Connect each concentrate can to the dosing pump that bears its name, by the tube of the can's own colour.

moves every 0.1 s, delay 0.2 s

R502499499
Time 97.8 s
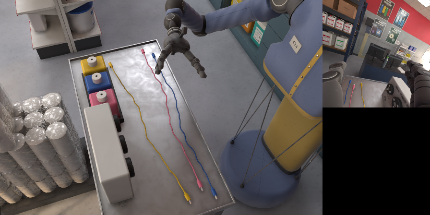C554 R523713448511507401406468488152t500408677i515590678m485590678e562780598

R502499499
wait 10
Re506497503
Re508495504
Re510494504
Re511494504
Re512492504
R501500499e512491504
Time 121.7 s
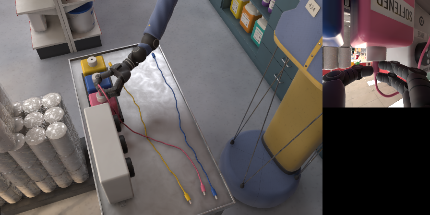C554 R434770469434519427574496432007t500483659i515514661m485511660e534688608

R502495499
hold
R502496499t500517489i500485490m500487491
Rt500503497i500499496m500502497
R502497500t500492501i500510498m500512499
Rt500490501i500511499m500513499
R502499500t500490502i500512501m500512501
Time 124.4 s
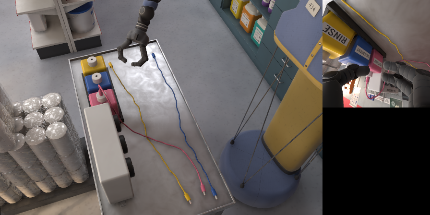C554 R465775521469572438594512467028t500474659i515525660m485524660e558655641

R516509530517490495500
R516509530517490494500
R516510529518490494500
R516511529518490494500
R516513530518490494500
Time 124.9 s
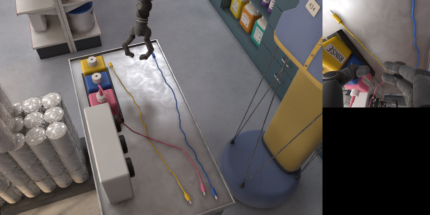C554 R473781536485588456599510487028t500474659i515525660m485524660e557653640

R516517531518490495500
R517521531518490495500e481500484
R518523531518490495500
R517524531518490495500
R518527531518490494500
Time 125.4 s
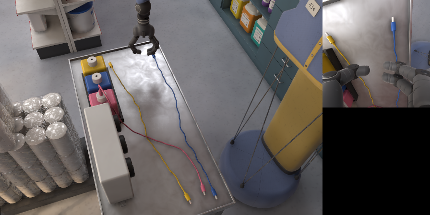C554 R482791555500599486600501509028t500474659i515525660m485524660e548652634

R518526531517490495500
R515523528516491496500
R514520524514492496500
R510514517510495497500
R507508511507497498500e489503488
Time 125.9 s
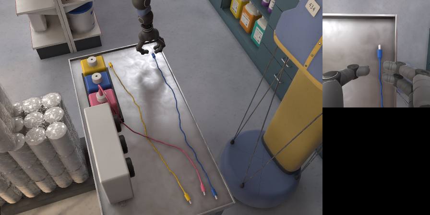C554 R490803571508599513597489523028t500474659i515525660m485524660e541656627

R504502505
hold
R502499499
hold
hold
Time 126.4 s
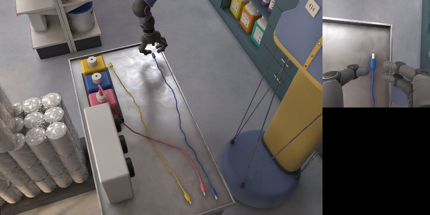C554 R493808577511597523595483527028t500474659i515525660m485524660e537657622

hold
R501502499
R501506499500499500500
R501511499
R500515499
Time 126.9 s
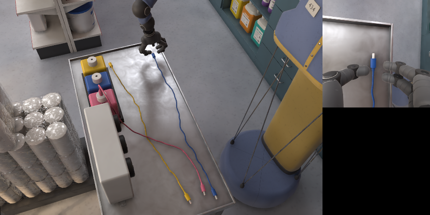C554 R493810576511597524595483528028t500474659i515525660m485524660e537658621

R501515498
R501512498
R501509499
R502507500
R502504500
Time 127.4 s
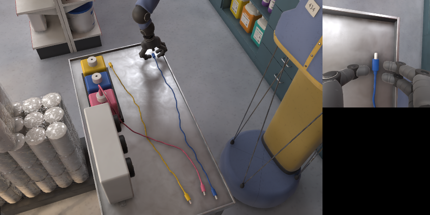C554 R493817576511597524594483528028t500474659i515525660m485524660e535661619

R501502499
hold
hold
R502500500501499500500
Rt500499502
Rt500498502
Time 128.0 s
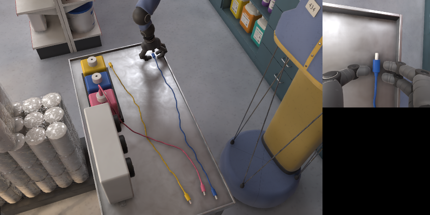C554 R493819576510597524595483528027t500475657i515525660m485524660e534662618

Rt500502502i500496500m500496500
Rt500503501i500495500m500495500
R503501500t500504501
Ri500495500m500495500
Rt500502501i500495500m500495500
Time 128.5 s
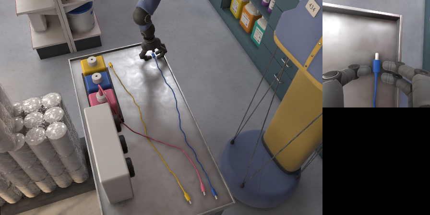C554 R493819576510597524594483528021t500478658i515521660m485521660e534663618

Rt500502501i500495500m500495500
Rt500502501i500495500m500495500
Rt500503501i500499500m500495500
Rt500498501i500501500m500495500
Rt500503499i500496498m500497498
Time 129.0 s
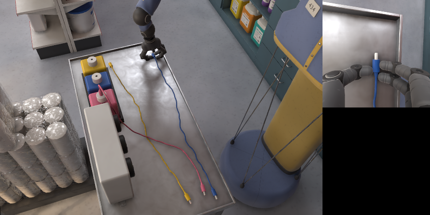C554 R493819576510597524594483528011t500481658i515516660m485514660e534663618

Rt500512493i500488494m500490494
Rt500520488i500481490m500484490
Rt500522486i500480489m500482489
Rt500522486m500482489
Ri500479489m500482489
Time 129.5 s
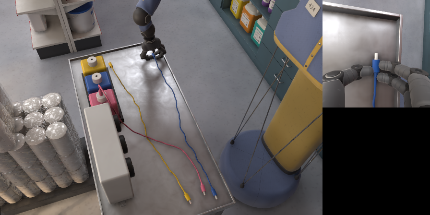C554 R493819576510596524594483528008t500482657i515515659m485512659e534663618

hold
R502496500t500523485i500479488m500481489
R501492499499500500500
R499486497498501501500t500522486i500479488m500482489
R498480496497502501500t500519488i500481490m500484491
R494474492494504502500t500517490i500483491m500486492
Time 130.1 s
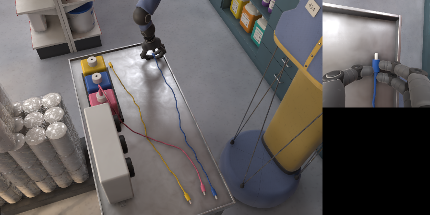C554 R493818576510597523594483528007t500483658i515515660m485511660e536661620

R489470487490506503500e513487516
R485468483487508504500
R482468480485509505500
R482469479484509505500t500520488i500481490m500484491
R482468480483509505500t500522486i500480488m500482489
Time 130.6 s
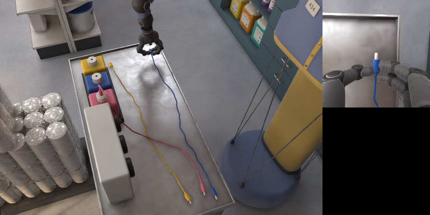C554 R488805570507599509597491522007t500483658i515514661m485511660e542656627

R482468480483510505500t500524484i500478487m500480488
R482468479483510505500
R482469478483510505500
R482469478483510506500
R482470479483509506500
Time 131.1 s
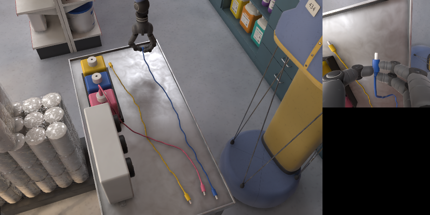C554 R478789558497598480600504505007t500483658i515514661m485511660e553652638

R482470478483509506500
R481473477483510506500
R480477475483510505500
R479481474482510505500
R477484472482510506500
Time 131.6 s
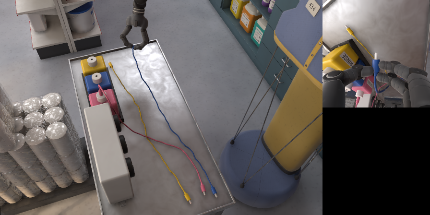C554 R467774546482587454598513485007t500483658i515514661m485511660e562651644

R477486471483509506500e496505497
R476487470483510506500e492506494
R476488470483510506500e491509493
R477489470483510506500e489513491
R477488469483510506500e487515489
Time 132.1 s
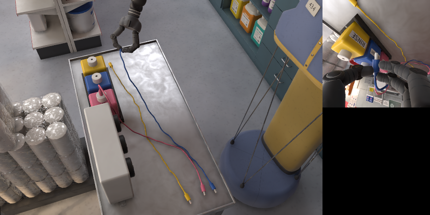C554 R453765531465567435592513464007t500483658i515514661m485511660e561653644

R476488469483511506500e483518485
R476489469483510506500e480519482
R476491470483510506500
R477495469485509506500
R478500470487508505500
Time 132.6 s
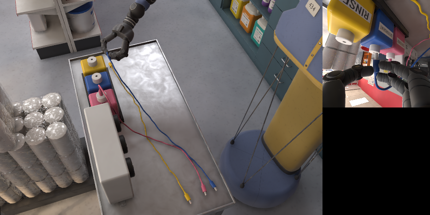C554 R437758513446540426582507443007t500483658i515514661m485511660e552662635

R480504474489507504500
R483507479492506503500
R489507485495504502500
R494505489497502501500
R497501495498501501500t500523485m500481488
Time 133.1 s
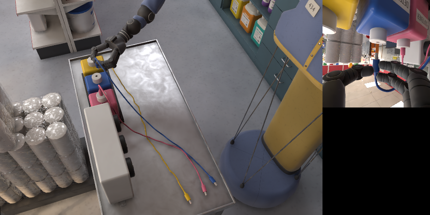C554 R426759500435522427575501433007t500483658i515514661m485511660e543674624

Rt500520487i500481489m500483490
R502499499t500518489i500483490m500485491
hold
hold
hold
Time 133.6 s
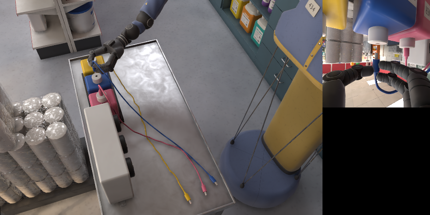C554 R424760498434519427574500433007t500483659i515514661m485511660e542675623

hold
hold
hold
hold
R502500500501500499500
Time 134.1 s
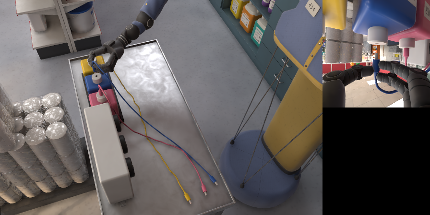C554 R424761498434519428574500433007t500483659i515514661m485511660e542676623

R502502500501500498500
R501503500501500498500
R501503500501500498500
R502502500502500498500
R502502500502500498500
R502502500501500498500
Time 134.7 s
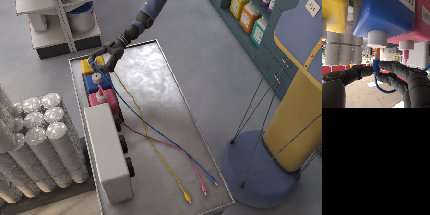C554 R424763498434522428574499433007t500483659i515514661m485511660e542675623

R501502499501501498500
R501503499
R502503499
R502504500
R501503500
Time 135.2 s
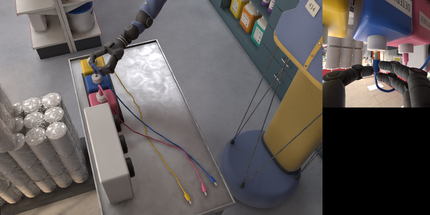C554 R424765498435526429573498432007t500483659i515514661m485511660e541675622

R501503499
R502506499t500520487i500481489m500483490
R502508500t500522486i500479488m500481489e496504494
R502510500t500524483i500477486m500480487
R502512500
